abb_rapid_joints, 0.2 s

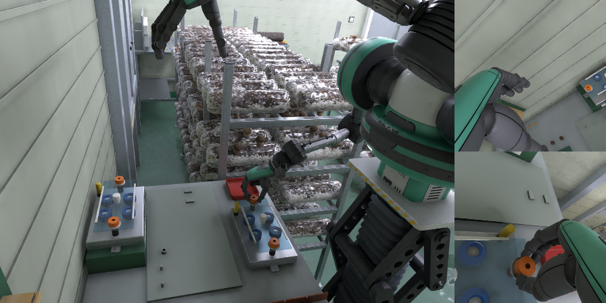R joints -32 28 -11 132 -15 -75 64, 292 -260 83, 0 2 -100, 83 -56 -1, 20, tips 15 28 125, 24 64 125, 7 63 125, -10 42 56, -22 41 51. L joints 121 5 -86 61 -97 91 -124, 532 -50 606, 0 0 -100, -100 0 0, 96, tips 15 12 123, 21 -106 124, 4 -106 125, -13 -107 122, -28 -104 102. Torso joints 447. Base. Camera 603 526 720, -22 -85 -48, -97 22 6
T_ROB_R: MoveAbsJ [-32.0,28.4,-10.8,132.3,-14.6,-75.1,63.8], vmax, fine, tool0;
T_ROB_R: g_MoveTo 20.2;
T_ROB_R: Set_thumb [15.5,28.4,124.8];
T_ROB_R: Set_index [23.8,63.8,125.3];
T_ROB_R: Set_middle [6.7,63.3,125.1];
T_ROB_R: Set_ring [-9.8,42.2,56.1];
T_ROB_R: Set_little [-22.2,41.5,50.8];
T_ROB_L: MoveAbsJ [121.1,5.3,-85.7,61.1,-97.0,90.6,-124.5], vmax, fine, tool0;
T_ROB_L: g_MoveTo 96.0;
T_ROB_L: Set_thumb [15.0,12.0,123.1];
T_ROB_L: Set_index [21.1,-105.7,124.2];
T_ROB_L: Set_middle [4.0,-106.2,125.3];
T_ROB_L: Set_ring [-12.6,-106.9,121.5];
T_ROB_L: Set_little [-28.1,-104.4,102.2];
Set_torso [446.9];
Set_base [0.0,0.0,0.0];

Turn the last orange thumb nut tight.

T_ROB_R: MoveAbsJ [-26.4,17.7,-13.4,129.1,-25.8,-88.3,74.5], vmax, fine, tool0;
T_ROB_R: g_MoveTo 5.0;
T_ROB_R: Set_thumb [17.3,45.3,119.6];
T_ROB_R: Set_index [22.6,57.1,123.4];
T_ROB_R: Set_middle [6.3,56.0,122.3];
T_ROB_R: Set_ring [-9.9,42.4,56.0];
T_ROB_R: Set_little [-21.6,41.7,51.4];
T_ROB_L: MoveAbsJ [121.1,5.1,-85.7,61.1,-97.1,90.5,-124.3], vmax, fine, tool0;
Set_torso [448.0];
Set_base [0.0,-0.2,0.0];
